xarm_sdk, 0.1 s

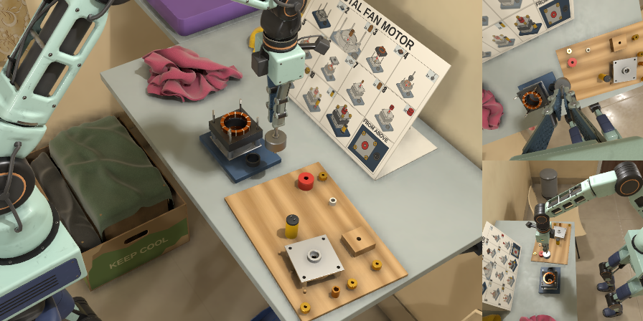R 578 -21 191, 0 -1 -100, -22 -98 1, 7. Base. Camera -60 -761 1092, 41 55 -73, 80 -59 0
arm.set_servo_cartesian([578.0, -21.1, 191.2, 179.6, -0.2, -12.5])
arm.set_gripper_position(44)
base.move(0.0, 0.0, 0.0)

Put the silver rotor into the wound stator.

arm.set_servo_cartesian([573.4, 33.3, 201.1, 179.8, -0.2, -12.4])
arm.set_gripper_position(0)
base.move(-0.2, 0.1, 0.0)
